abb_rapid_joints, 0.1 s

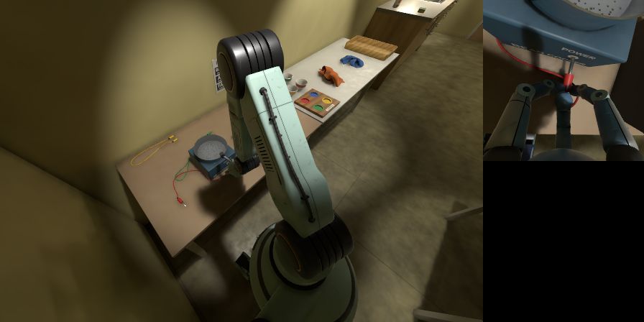R joints 17 37 139 -5 -32 93, 386 -125 50, 46 -13 -88, -24 -97 1, 14, tips 0 -7 139, 3 17 146, 18 -10 95. Torso joints 281. Base. Camera 25 161 772, 42 -40 -82, -68 -73 0
MoveAbsJ [17.1,37.5,138.8,-5.2,-32.3,92.6], vmax, fine, tool0;
g_MoveTo 14.0;
Set_thumb [0.0,-6.8,138.7];
Set_index [3.3,17.4,145.8];
Set_middle [17.7,-10.2,95.2];
Set_torso [281.5];
Set_base [0.0,0.0,0.0];

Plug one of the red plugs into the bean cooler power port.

MoveAbsJ [16.8,37.5,137.8,-5.0,-31.4,92.8], vmax, fine, tool0;
g_MoveTo 0.0;
Set_thumb [0.0,1.7,133.0];
Set_index [0.9,3.1,142.1];
Set_middle [17.6,-9.9,95.8];
Set_base [0.1,0.0,0.0];
